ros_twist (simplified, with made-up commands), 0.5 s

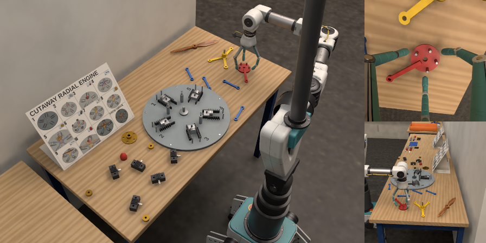R 490 -552 28, 0 0 -100, -40 -92 0, 83, tips 0 -48 200, 41 24 199, -42 24 200. Base. Camera -163 893 1346, 39 -52 -76, -80 -59 -1

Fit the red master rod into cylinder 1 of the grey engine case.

twist: {linear: {x: 0.000, y: 0.000, z: -0.020}, angular: {x: 0.00, y: 0.00, z: 0.00}}
gripper: {position: 0.083}
thumb: {thumb_x: 0.000, thumb_y: 0.000, thumb_z: 0.000}
index: {index_x: 0.000, index_y: 0.000, index_z: 0.000}
middle: {middle_x: 0.000, middle_y: 0.000, middle_z: 0.000}
cmd_vel: {linear: {x: 0.000, y: 0.000}, angular: {z: 0.000}}
